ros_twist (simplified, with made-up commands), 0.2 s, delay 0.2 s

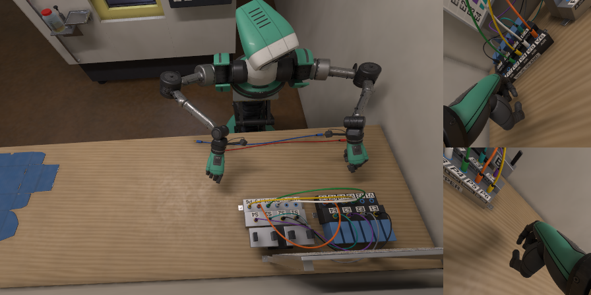R 610 -244 82, 6 -17 -98, 99 -8 8, 5, tips 18 32 106, 18 61 108, 7 43 74, -10 40 66, -21 39 60. L 579 362 70, 3 22 -97, -100 -3 -3, 4, tips 18 -33 106, 18 -61 107, 6 -43 74, -10 -40 66, -21 -39 60. Base. Camera 929 -191 1003, -45 -3 -89, 3 100 -5

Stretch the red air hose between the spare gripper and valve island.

right_twist: {linear: {x: -0.010, y: -0.050, z: -0.028}, angular: {x: -0.21, y: 0.07, z: 0.20}}
right_gripper: {position: 0.005}
right_thumb: {thumb_x: 0.000, thumb_y: 0.000, thumb_z: 0.000}
right_index: {index_x: 0.000, index_y: 0.000, index_z: 0.000}
right_middle: {middle_x: 0.000, middle_y: 0.000, middle_z: 0.000}
right_ring: {ring_x: 0.000, ring_y: 0.000, ring_z: 0.000}
right_little: {little_x: 0.000, little_y: 0.000, little_z: 0.000}
left_twist: {linear: {x: -0.006, y: 0.013, z: -0.016}, angular: {x: 0.11, y: 0.01, z: -0.08}}
left_gripper: {position: 0.005}
left_thumb: {thumb_x: 0.000, thumb_y: 0.000, thumb_z: 0.000}
left_index: {index_x: 0.000, index_y: 0.000, index_z: 0.000}
left_middle: {middle_x: 0.000, middle_y: 0.000, middle_z: 0.000}
left_ring: {ring_x: 0.000, ring_y: 0.000, ring_z: 0.000}
left_little: {little_x: 0.000, little_y: 0.000, little_z: 0.000}
cmd_vel: {linear: {x: 0.000, y: 0.000}, angular: {z: 0.00}}
